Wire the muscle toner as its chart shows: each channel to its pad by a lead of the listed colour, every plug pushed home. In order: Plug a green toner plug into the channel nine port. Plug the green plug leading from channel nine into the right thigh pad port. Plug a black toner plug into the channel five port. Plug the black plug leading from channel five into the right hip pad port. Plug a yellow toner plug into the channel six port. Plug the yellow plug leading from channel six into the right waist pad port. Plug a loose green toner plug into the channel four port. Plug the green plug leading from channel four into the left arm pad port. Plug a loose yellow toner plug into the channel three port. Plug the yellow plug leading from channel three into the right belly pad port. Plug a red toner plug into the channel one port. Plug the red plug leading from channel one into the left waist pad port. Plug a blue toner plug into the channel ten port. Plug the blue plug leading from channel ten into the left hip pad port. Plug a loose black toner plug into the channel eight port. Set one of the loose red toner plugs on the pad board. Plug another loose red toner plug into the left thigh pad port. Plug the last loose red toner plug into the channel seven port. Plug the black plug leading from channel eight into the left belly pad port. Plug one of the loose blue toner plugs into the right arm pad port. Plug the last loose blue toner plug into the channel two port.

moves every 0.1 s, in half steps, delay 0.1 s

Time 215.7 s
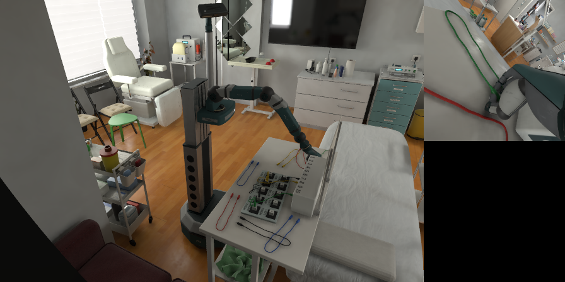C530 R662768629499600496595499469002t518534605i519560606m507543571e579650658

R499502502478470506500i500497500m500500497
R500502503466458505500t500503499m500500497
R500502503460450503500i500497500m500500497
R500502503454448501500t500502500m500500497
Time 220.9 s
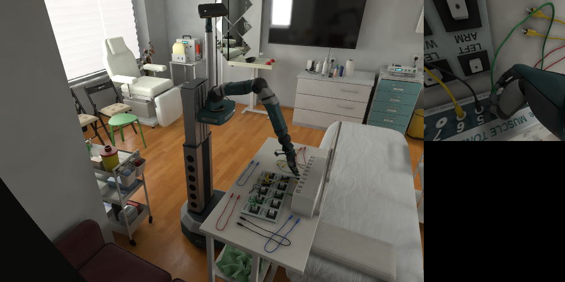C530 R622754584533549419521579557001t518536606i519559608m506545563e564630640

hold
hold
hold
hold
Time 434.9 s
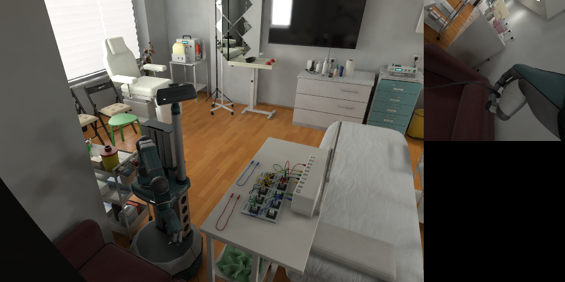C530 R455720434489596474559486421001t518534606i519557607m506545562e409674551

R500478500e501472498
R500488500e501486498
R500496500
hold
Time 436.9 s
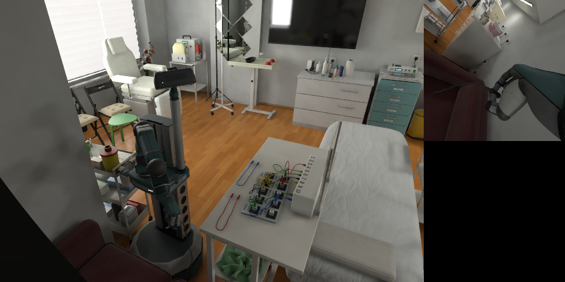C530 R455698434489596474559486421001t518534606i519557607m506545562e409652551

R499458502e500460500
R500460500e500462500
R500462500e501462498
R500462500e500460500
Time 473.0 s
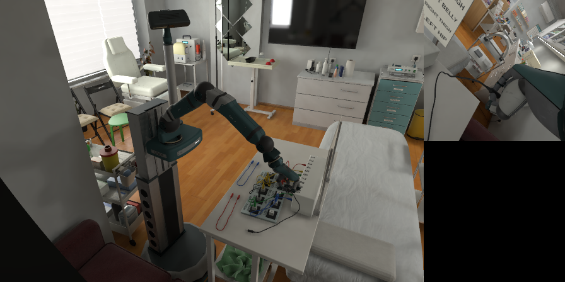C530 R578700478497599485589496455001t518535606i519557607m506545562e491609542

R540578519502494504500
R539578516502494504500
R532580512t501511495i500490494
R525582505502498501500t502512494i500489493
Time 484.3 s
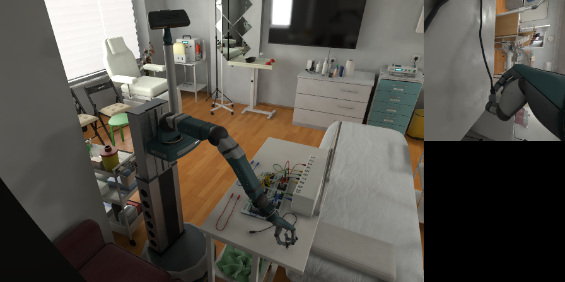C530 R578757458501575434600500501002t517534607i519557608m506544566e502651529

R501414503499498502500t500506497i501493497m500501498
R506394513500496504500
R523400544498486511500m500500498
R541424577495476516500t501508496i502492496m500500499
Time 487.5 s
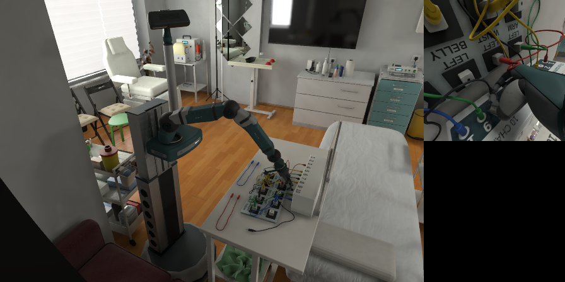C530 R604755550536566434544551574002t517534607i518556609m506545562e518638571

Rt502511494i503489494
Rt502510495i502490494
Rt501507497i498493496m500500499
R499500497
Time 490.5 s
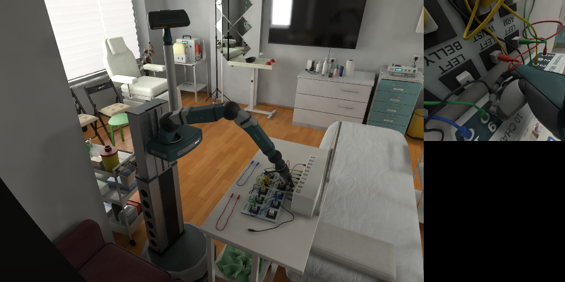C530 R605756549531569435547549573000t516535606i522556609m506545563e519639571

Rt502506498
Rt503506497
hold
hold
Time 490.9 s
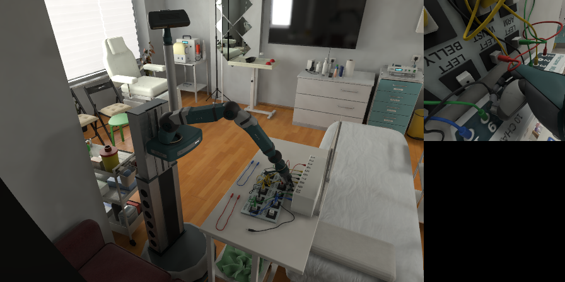C530 R605756549531569435547549573001t517534606i519556609m506545562e519639571

R500470500
R502438497503504499500t501505498i501494497m500500501
R515416490509518492500
R529410482519536483500t501504498i501495497
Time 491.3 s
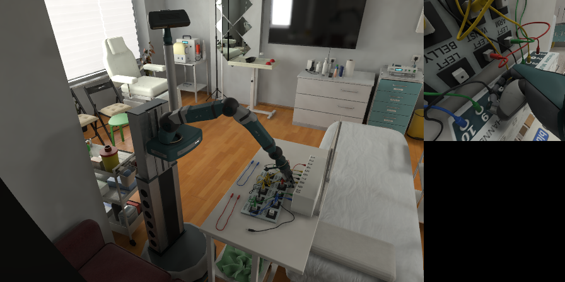C530 R606745549529570435553545572001t517534606i519556609m506545563e516632571

R543424474529550478500m500500501
R550442469536556474500
R554452467537556473500m500500502
R560450461536552470500m500500501
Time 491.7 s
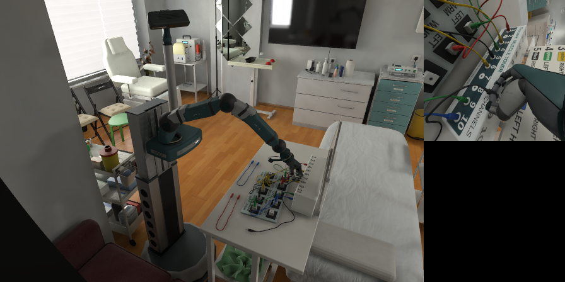C530 R614732545519581444582518554001t518534607i520555608m506545564e515628569

R543474465529540478500t501506497i500495497
R524494479521526484500t501506498m500500499
R510510490510514490500t501505498
R502532497t500503499i500496498
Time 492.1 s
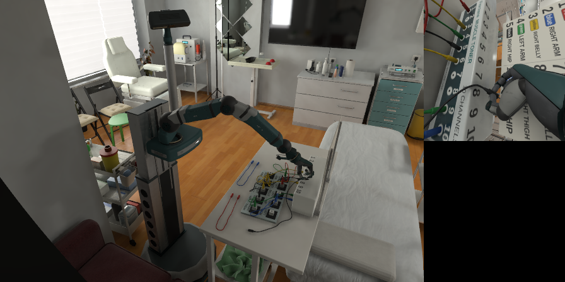C530 R621729540518587454593500536001t518534606i519555609m506545564e515631566

R501542498m500500501
R500538500t500502499i501497498
R497524501t500501500i500498499
R497512501t501499500i500501500m500500499
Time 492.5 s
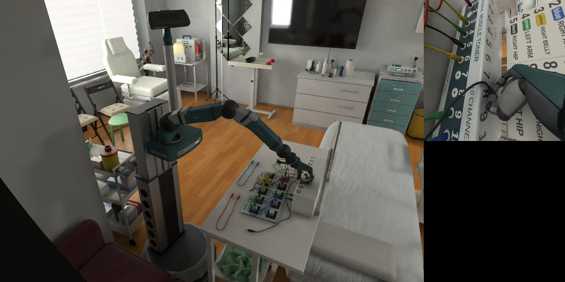C530 R621735540518587454594499535002t517534607i518557609m506545565e517635566

Rt501497500i500502500
hold
hold
R497510501497496501500
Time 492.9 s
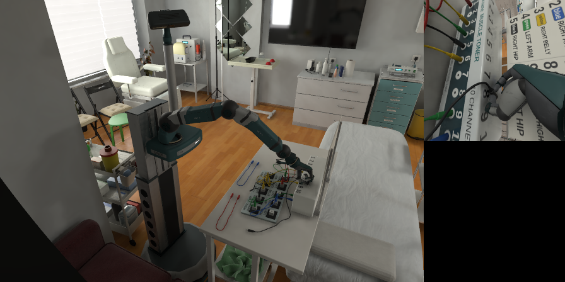C530 R621735540518587454594499535004t517531606i519557607m507545563e517636566

R497510501484486495500i500502502
R497510501470476487500
R497510501463472481500i500503502
R497510501461474480500t501497501i499506503
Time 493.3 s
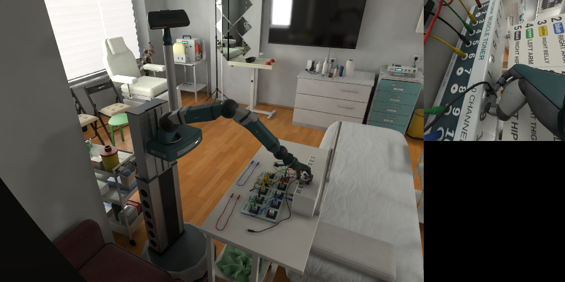C530 R621735540533575443588498548004t517531606i519557607m506545563e516634567

R497510501473482487500
Rt501504500i500497501m500499511
R501508498497498501500
Rt500503500i500495500
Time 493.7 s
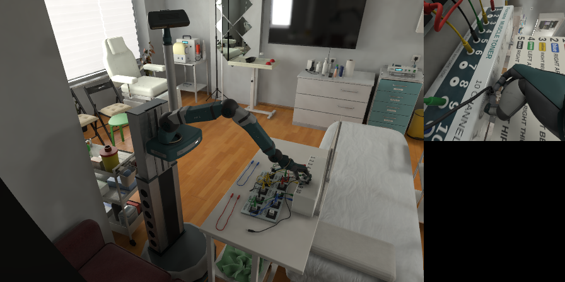C530 R622735540542566437584499555003t517532607i518558608m507543572e517635567

R499510497t500500499i500499499
Rt501502499i501497498m500500498
Rt501505498i501495497m500500497
Rm500500497
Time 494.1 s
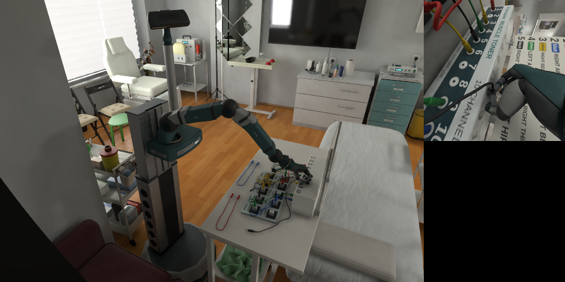C530 R622735540542566437584499555002t517533606i519557607m507544572e517635567

Ri501494498m500500497
R497506498t501504499m500500497
R498492499m500500497
R499476497
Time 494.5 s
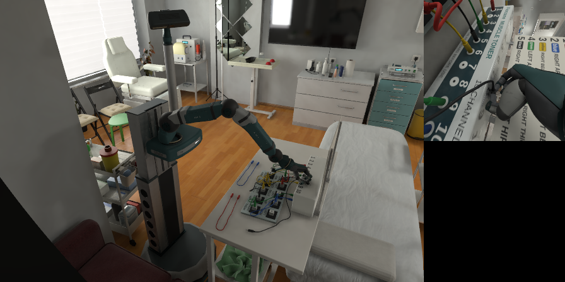C530 R621735540542566437584499555001t518534606i518557608m507544569e517635567

R499460497t500504498i501494497m500500497
R498460499t500502499i501496498m500500497
R500474500
hold
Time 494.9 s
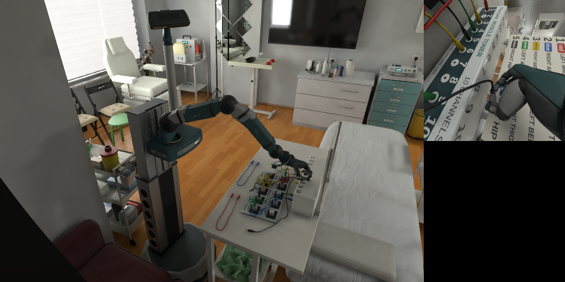C530 R621727540542566437584500555001t518534606i519557608m507544565e515629567

Rm500500501
hold
hold
hold
R485502510491492511500i500495497m500500501
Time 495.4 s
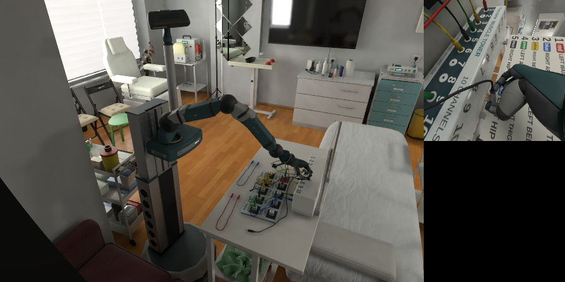C530 R621727540542566437583500555001t518534606i519557608m507544566e515629567

R466506522482482524500t500504498i501493496m500500499
R450508534473470535500t500505498i501492496m500501498
R440512539469462542500t500507497i502491495
R433516540468456546500t500508496i502490494m500501498
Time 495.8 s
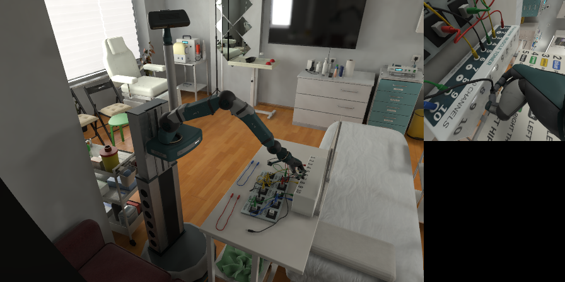C530 R612729546540563433568529568001t518534606i518556608m507545565e512622571

R435526536472456544500t500510495i502489493
R455552525482468531500t501511494i503488492
R482578511491484516500t501512493i503487491m500500499
R500584500t501511495i503488493
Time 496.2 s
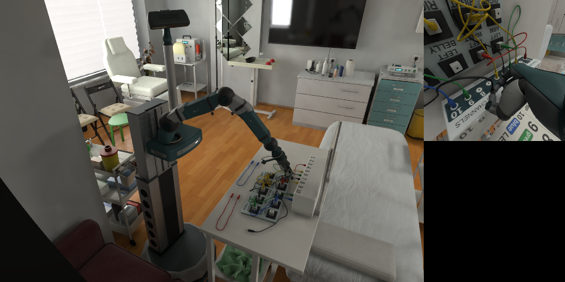C530 R602740552541562434541552575002t518534606i518556608m507545563e514624573

R507572495t500507497i502492495
R509554496t500508496i502491494
R509542496t500509495i502490493
R505524499t500507497i501492496
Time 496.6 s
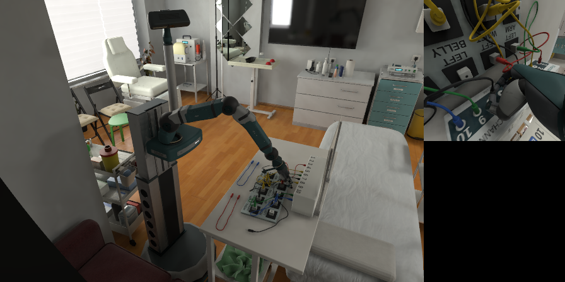C530 R604752551541563434541552575002t518534606i518556608m507545563e518635572

R499514497500500500500
Rt501509496i502490495
Rt501511495i502489494
R498504487t501512494i503488493
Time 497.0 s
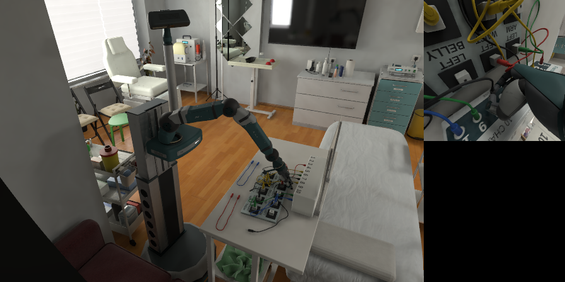C530 R605753552540563434541552575001t518534607i518556609m507545563e518636572

Rt501514493i503486491
R498504487
R503504483498500499500
R509504480
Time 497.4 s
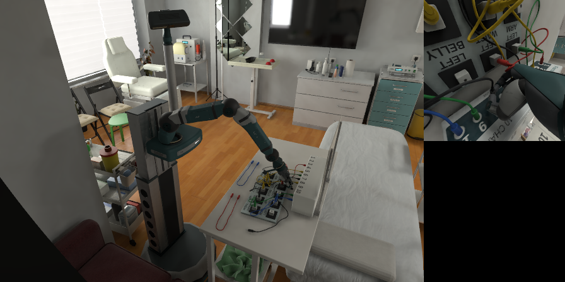C530 R605753551540563434541552575001t518534607i519556609m507545563e518636572

R509506480
R506502485t501512493i502487492
R503498490t501508496i502491495
R503498495500502500500t500507497i500492496
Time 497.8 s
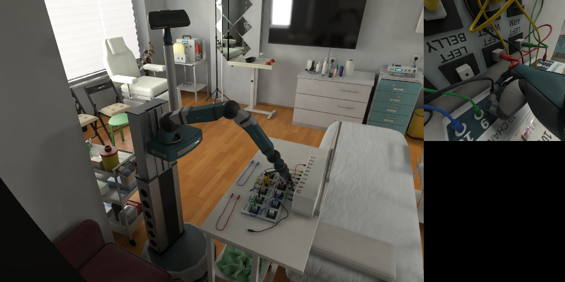C530 R607754549540563433541553574001t518534606i521556609m507545563e518638571

R505500496
R507500495
R506500494499500497500t501508496i502491494
R506502494498498496500t501510496i502490494
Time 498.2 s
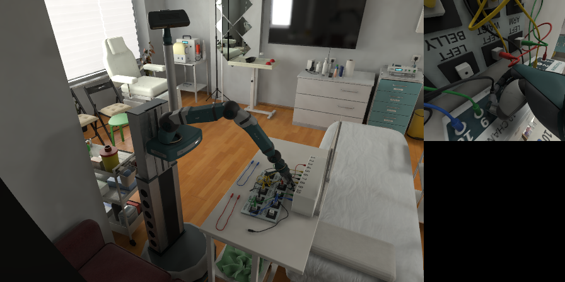C530 R607754548540562433542553574001t518534607i518556609m507545563e518639571

Rt501511494i502489493
Rt501512494i503488493
Rt501514493i503487492
hold
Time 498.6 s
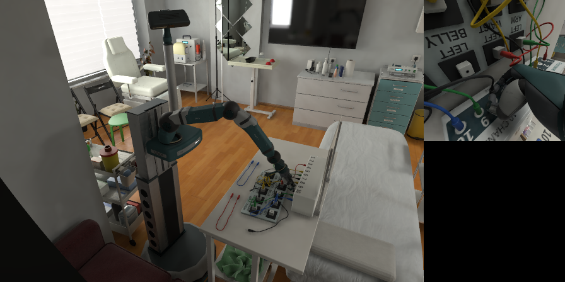C530 R607754548541562433542553574001t518534607i518556609m507545563e518639571

R501500498i503486492
R494500503
R488500509
R489500507t501513493i503488492
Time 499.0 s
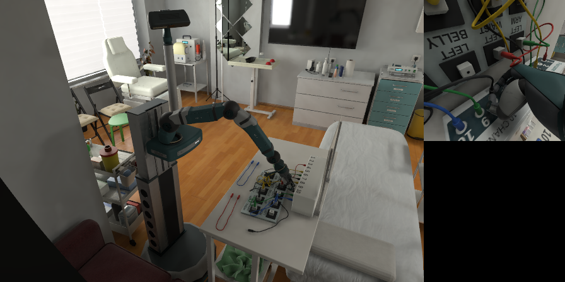C530 R606754549541562433542553574001t518534607i518556609m507545563e518638571

Rt501509496i502491495
Rt501507496i502492495
hold
hold
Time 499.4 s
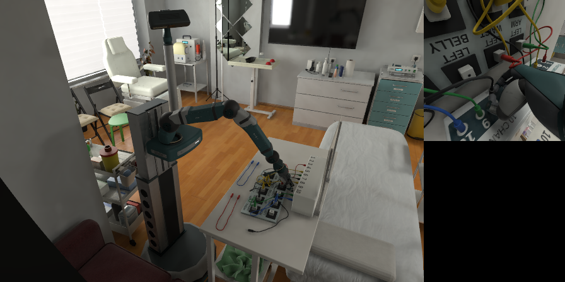C530 R606754549541562433542553574001t518534607i519555609m507545563e518637571

R504494505500498500500
R509490508
R510492506
R507498500
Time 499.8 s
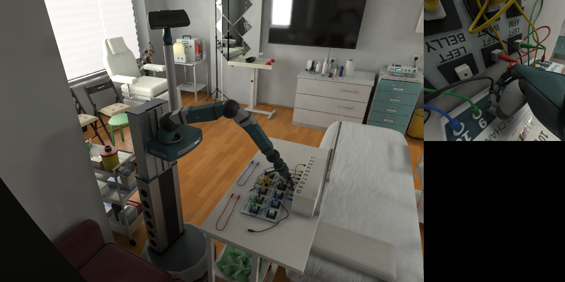C530 R607753550542562433541553574001t518534607i519555609m507545563e518637572

R504500498
R504500498
R506500497
R506500497
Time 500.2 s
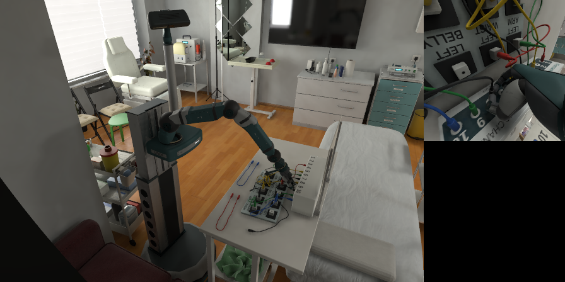C530 R608753550542562433541553574001t518534607i519555609m507545563e518638572

R506502494498498496500
R507504492497496494500t500509496i501491495
Rt500510495i501490494
Rt500512495i502489494
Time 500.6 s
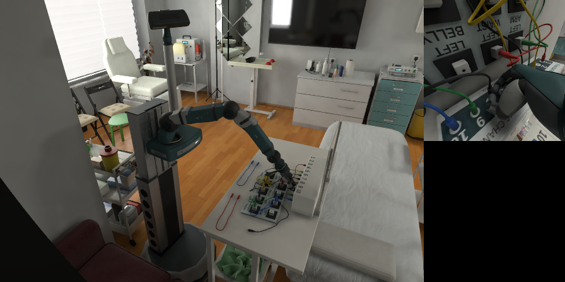C530 R609753549544559433541553574001t519534607i519555608m507545563e519639571

Rt500513494i502488493
Rt501514493i503487492
R501500498t501514492i503486491
R494500503t501514492
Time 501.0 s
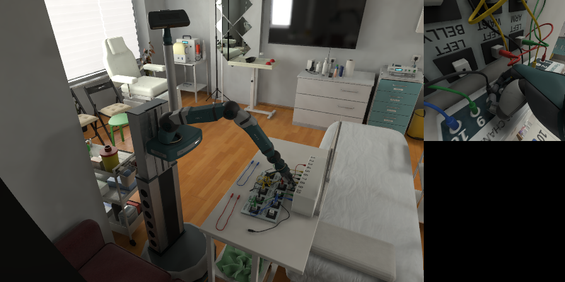C530 R609753549544559433541553574000t518535607i519555609m507545563e519639571

R486500508
R486500508500498500500t500510494i502490493
Rt500507497i501493496
hold
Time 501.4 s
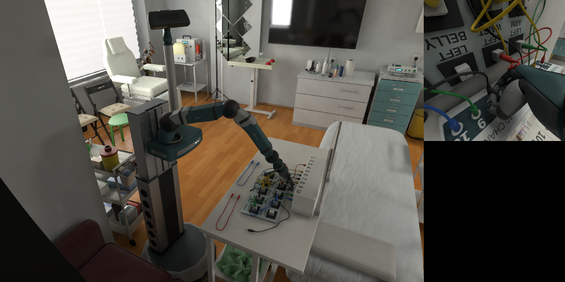C530 R607753550545559433541553574000t518535607i518555609m507545563e518637572

hold
R500474500503502499500t501506497
R506448497504506498500i501494496
R523430488516524488500
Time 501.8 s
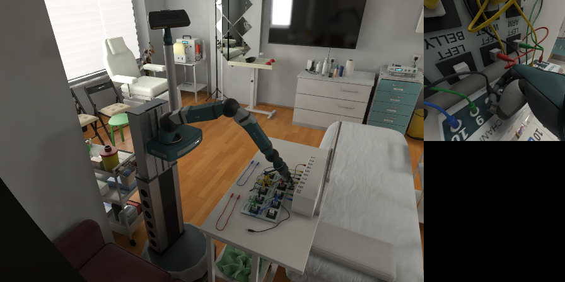C530 R608748550544560433543552574000t518535607i518555609m507545563e517633572

R539426476529540478500t500505498i501495497m500500501
R550426469535548472500
R551432467539548469500m500500502
R559430462537546468500t500502499i500499500
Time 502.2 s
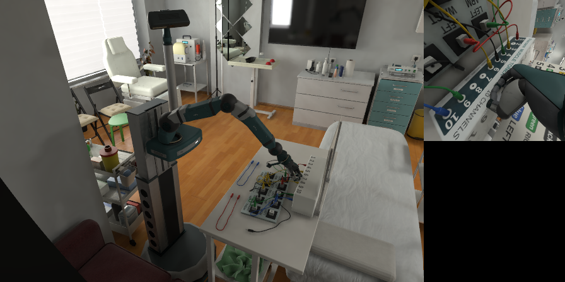C530 R615733546535568436572524565000t518538605i520549606m507545564e515628570

R555444460534540473500t500503499m499500500
R531474474524526482500t501504499i501497499m500500499
R516492488514516487500t501504498i501496498
R506516497508508493500t501505498m500500499
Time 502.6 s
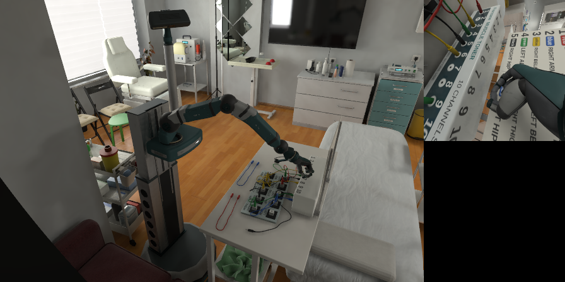C530 R623726540532575442587501550000t518539605i520550607m507545564e515629567

R504524498t500502500i500498500m500501498
R501514498t500501500i500499500m500500501
Rm500499503
Ri500499499m500499504
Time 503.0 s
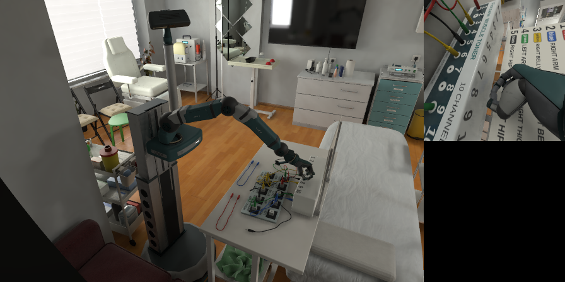C530 R623729540532576443587500549000t518539606i520550607m506545564e516632567

Rm500499503
hold
Rm500500501
Rm500500501
hold
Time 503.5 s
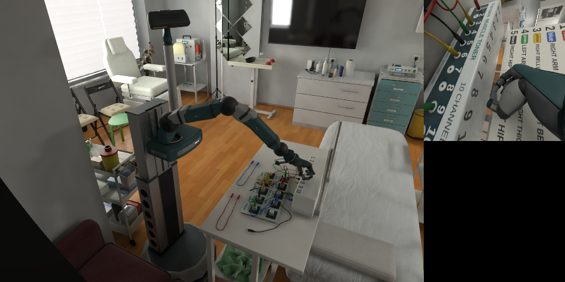C530 R623729540532576443587500549000t518539606i520550607m506544567e516631567

R495500493502502501500i500500499m500500501
R479500476506510501500t500498500i499504500m500500502
R458500457513518501500t500493501i499510501m500500505
R433502436520528502500t500491501i498512501m500500502
R415502423524536502500m500500502
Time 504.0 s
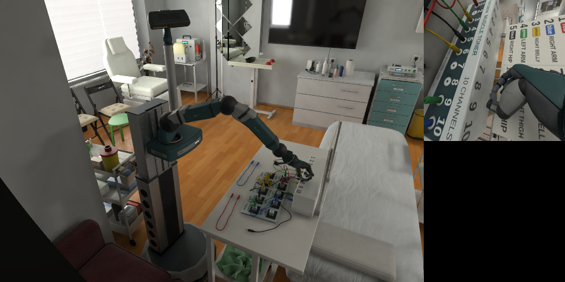C530 R617729534527580446591497541001t518535606i519557608m506544571e513627563

R403502416529540503500t500497500m500500503
R397502418529542503500m500500502
R392502419530544501500m500500502
R386502422530546501500
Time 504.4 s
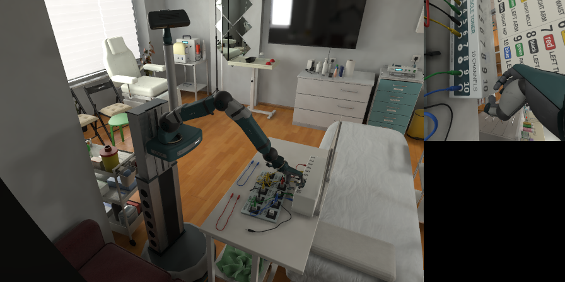C530 R596730518511590458599493511008t518530607i518564608m507544573e505617555

R383504427531548499500
R380504433529550498500
R376504440529550498500
R373504445529552498500
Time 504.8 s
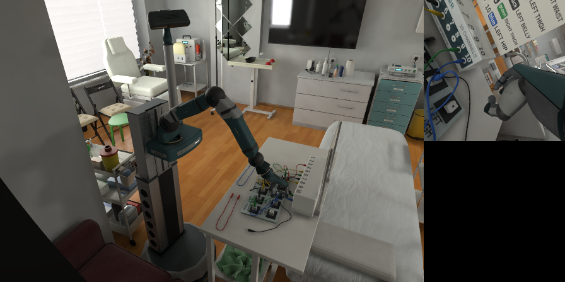C530 R571731505501597476596492474008t518530607i518564608m507544574e495609547

R371504451528554495500
R378514459526552494500
R405546473520540498500
R435576481514526499500
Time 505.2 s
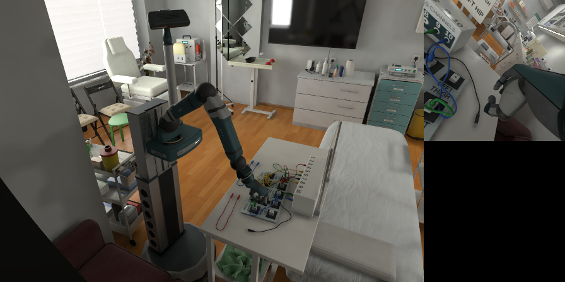C530 R545734497500600496579497439008t518530607i518564608m507544574e487606540

R468588488
R490578494502504501500
R497560498
R497540501
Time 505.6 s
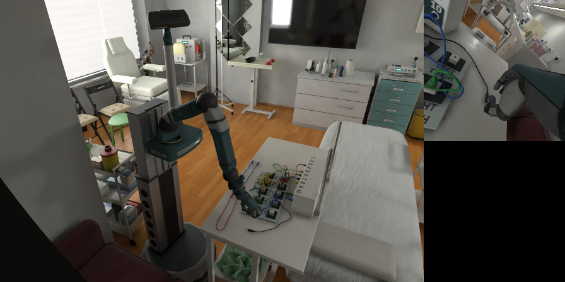C530 R539751496500600501574501433008t518530607i518564608m507544574e492617534

R498518499498500499500
hold
hold
R500500500
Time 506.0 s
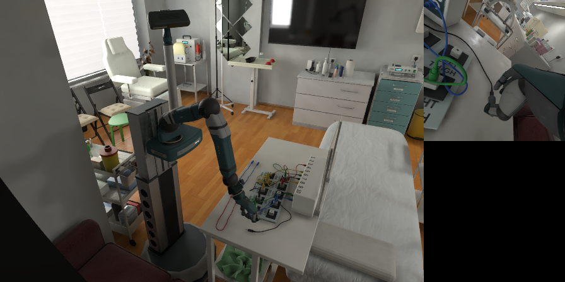C530 R539755496500600500574500433008t518530607i518564608m507544574e493619533

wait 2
Rt501500500i500501500
Rt517509502i499513506m499498508
Rt538526498i500542509m498515537
Rt544543486i504563498m497563550
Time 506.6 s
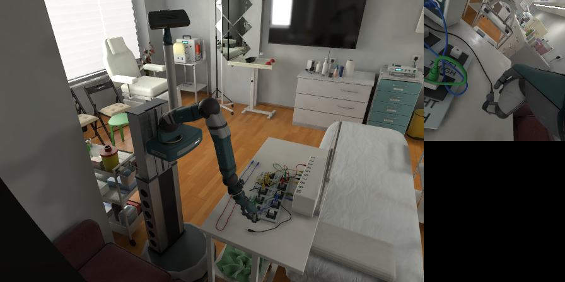C530 R539755496500600500574500433008t537539609i516582616m505543589e493620533

Rt529553473i509560483m499605518
Rt501551468i509536480m500587491
Ri506514488
Rt490514490i502502498m500512490
